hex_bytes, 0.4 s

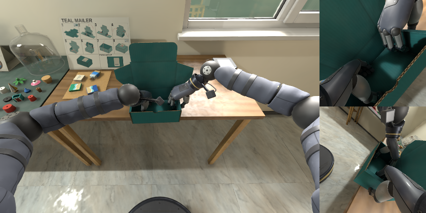R 86 487 417, 0 100 0, -100 0 -4, 4, tips 15 38 122, 20 57 124, 4 58 123, -12 62 121, -28 59 109. L -62 502 426, 1 100 2, -23 3 -97, 63, tips 15 -7 124, 21 -85 125, 4 -85 125, -13 -86 122, -28 -87 109. Base. Head 0 49. Camera 1300, 0 75 66, 100 0 0

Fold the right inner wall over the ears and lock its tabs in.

800800800800800800FBF7DD6D98848068C28537FC8428118008118027FD80A80180080080080080080080E7FB7EC807800800800800800800800800800800800800800800800800800
